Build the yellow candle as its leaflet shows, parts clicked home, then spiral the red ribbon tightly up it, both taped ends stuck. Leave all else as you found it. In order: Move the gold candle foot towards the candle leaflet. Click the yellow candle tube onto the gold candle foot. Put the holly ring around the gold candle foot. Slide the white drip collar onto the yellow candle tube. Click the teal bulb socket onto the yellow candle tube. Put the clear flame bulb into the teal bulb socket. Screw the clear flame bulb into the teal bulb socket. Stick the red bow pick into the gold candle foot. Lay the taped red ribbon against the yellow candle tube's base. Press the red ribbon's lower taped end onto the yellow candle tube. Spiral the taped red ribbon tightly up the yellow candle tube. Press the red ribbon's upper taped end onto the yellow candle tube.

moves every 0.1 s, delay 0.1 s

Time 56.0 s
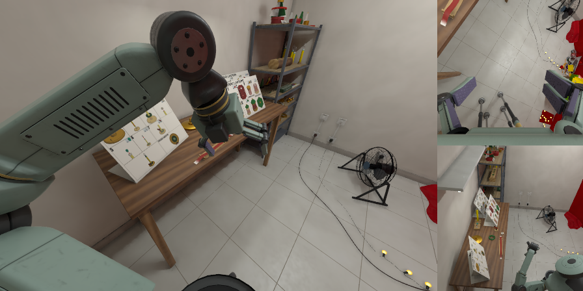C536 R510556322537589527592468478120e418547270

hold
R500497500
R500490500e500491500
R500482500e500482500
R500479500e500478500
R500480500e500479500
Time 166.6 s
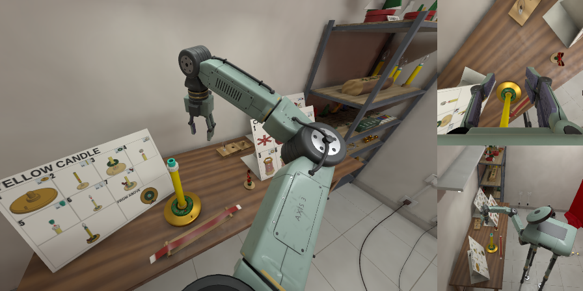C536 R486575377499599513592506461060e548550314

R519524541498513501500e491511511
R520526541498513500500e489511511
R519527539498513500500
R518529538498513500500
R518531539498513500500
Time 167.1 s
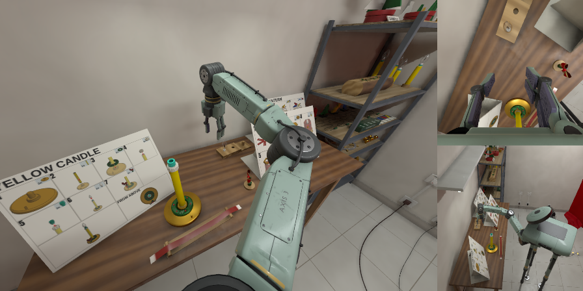C536 R496588398500600507580504440060e541556321

R518531539497513500500
R518530539497514500500
R517529538498513500500
R515525532499510499500
R510517522500507499500
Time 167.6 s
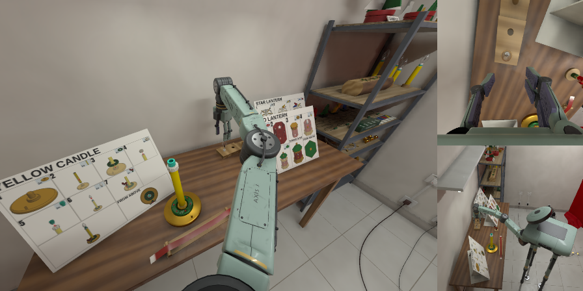C536 R506604417500600500564500423060e522563331

R505509512500504499500
R502505507501502499500
R500503504501501499500
R500501502
hold
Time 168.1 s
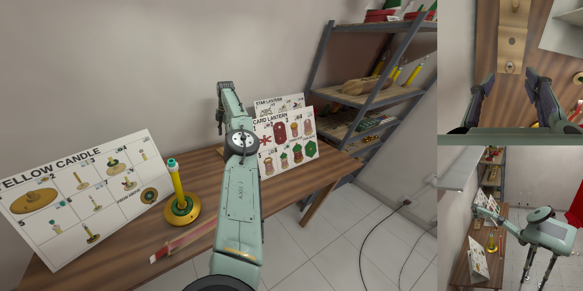C536 R508607421501600500560499420060e514564333

hold
hold
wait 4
R501506500500500501486
R501512501
R502520501
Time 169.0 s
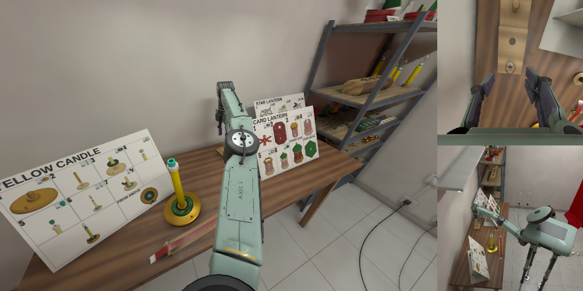C536 R508608421501600500560500420059e516565333

R501525501500500501500
R502528501
R502527501e509511500
R500522501
R501516500
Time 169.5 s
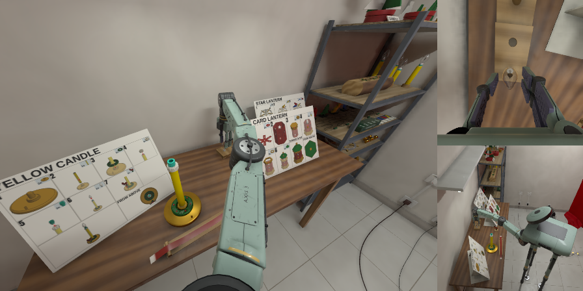C536 R509622422500600500560500420046e521572333

R500511500
R500507500
R500503500
hold
hold
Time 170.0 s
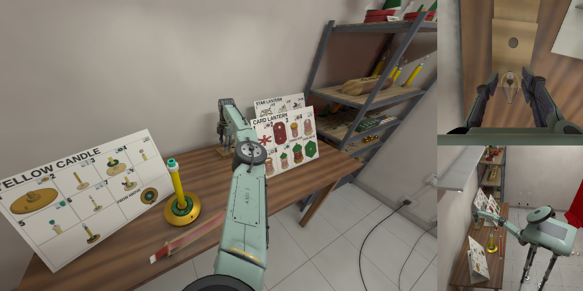C536 R509626422500600500560500420046e522574333

hold
R500500500500500500483
hold
hold
hold
hold
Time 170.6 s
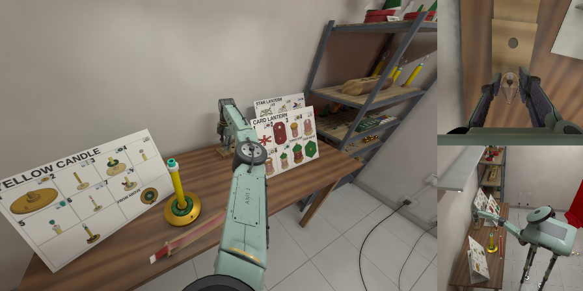C536 R509626422500600500560500420030e522574333

R499500500500500500497
hold
hold
R500500500500500500496
R500500500500500500508
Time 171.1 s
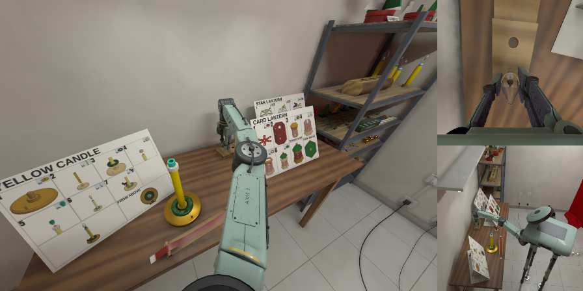C536 R509626422500600500560500420030e522574333

hold
hold
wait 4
R500498500
R500494500
R500484499
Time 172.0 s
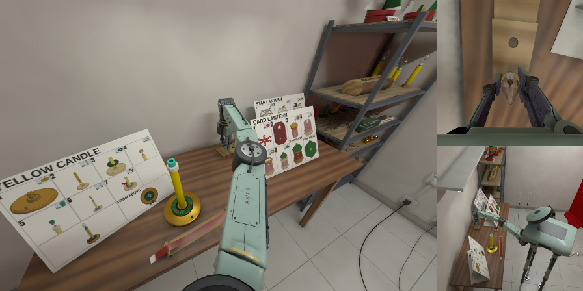C536 R509625422500600500560500420030e522574333

R499471498
R495462490500498500500
R488462478499496500500e523481490
R485463469499494500500e532480485
R483465465499493500500
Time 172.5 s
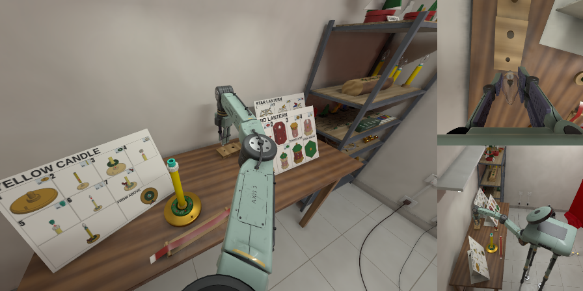C536 R504606414500600501565500424030e530564329

R482465464499493501500
R482465463499493501500
R482465463499493500500
R481465463498493500500e510476487
R481466463498493500500e507469485
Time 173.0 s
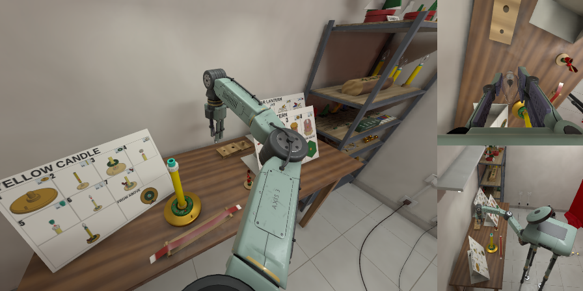C536 R494587394500600501574500433030e540555321

R481468462499493500500e507475486
R480468460499492501500e507482488
R480470459498492501500e505485490
R480473459498492500500e503486490
R478475457499491500500e502486491
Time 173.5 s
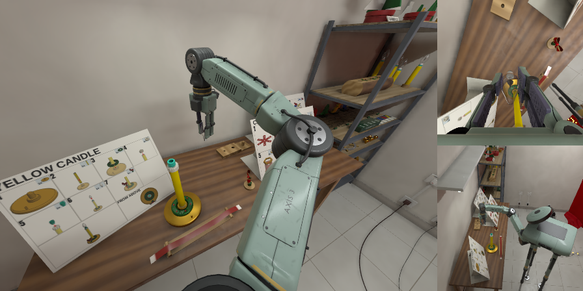C536 R483571373500600500583500444030e544544315

R478476456499491500500e501487492
R478478456499491500500e500488493
R477480454499491500500e498488494
R477481454498491501500e496489495
R477482454498491501500e494488496
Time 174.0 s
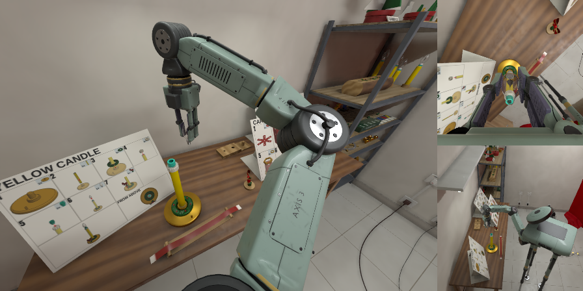C536 R471559349501600500591500459030e543537310

R477483455499491500500e491490498
R481490462499493500500e492498504
R488503476499496500500
R494511489
R498513496499499501500
